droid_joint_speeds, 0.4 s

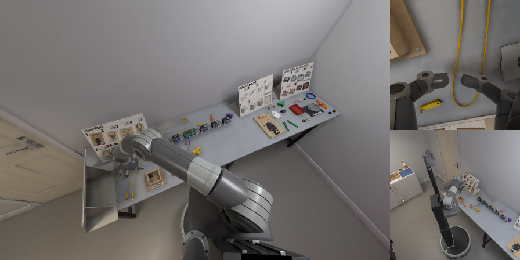R joints -60 82 13 60 -33 47 -30, 319 614 35, 0 -1 -100, -9 100 -1, 19, tips 0 -22 158, 30 125 157, 0 20 160, -30 125 157. Torso joints 987. Base. Camera 11 160 1044, 56 2 -83, 4 -100 0

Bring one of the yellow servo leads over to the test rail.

[-0.01, 0.17, 0.00, -0.16, 0.00, -0.03, -0.02, 0.88, 0.000, 0.000, 0.000, 0.000, 0.000, 0.000, 0.000, 0.000, 0.000, 0.000, 0.000, 0.000, 0.000, 0.000, 0.000, 0.000]
